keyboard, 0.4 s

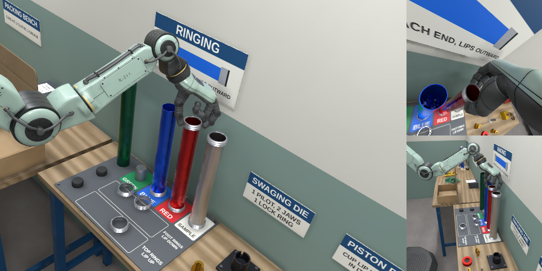R 72 560 919, 0 100 0, 97 0 24, 53, tips 19 20 149, 31 92 150, 8 92 150, -13 51 67. Camera 918, 10 55 83, 98 -18 0

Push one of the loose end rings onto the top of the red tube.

> z9 thumb 1 -6 0 index 0 6 0 middle 0 6 0
